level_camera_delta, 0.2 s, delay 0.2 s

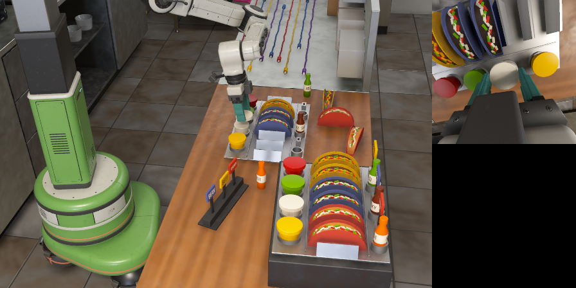R 52 1006 1631, 17 98 -5, -28 0 -96, 58. Base. Camera 1917, -2 57 82, 100 4 0

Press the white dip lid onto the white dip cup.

R490519494500502500495 B500500500
